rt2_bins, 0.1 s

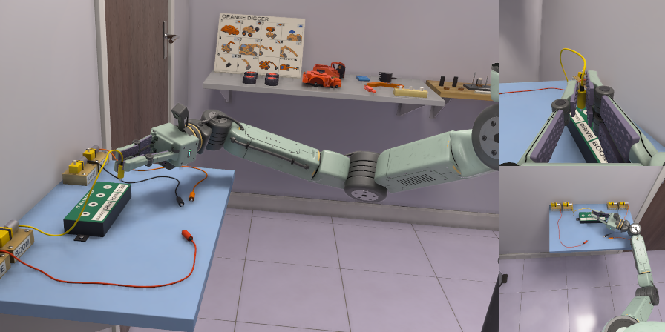R 887 -18 117, 51 86 -1, 85 -50 19, 10. Camera 620 812 459, 5 -93 -37, -100 -8 6

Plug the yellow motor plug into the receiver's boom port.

0 134 127 129 150 143 117 254
